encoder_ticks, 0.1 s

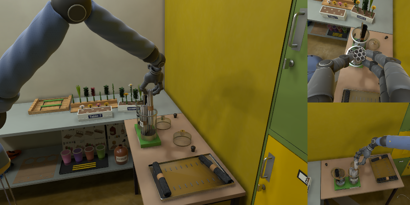R joints -17 139 -19 96 4 43 -167, 774 -636 1128, 41 37 -83, 68 -73 1, 25, tips 0 -25 176, 15 26 178, -15 21 177. Torso joints 623. Base. Camera -382 -1161 1603, 84 37 -39, 39 -92 -2
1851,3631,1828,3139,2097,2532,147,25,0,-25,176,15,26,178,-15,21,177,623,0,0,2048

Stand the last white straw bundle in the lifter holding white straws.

1817,3614,1828,3152,2106,2488,129,11,0,-13,172,15,12,173,-15,16,176,623,0,0,2048
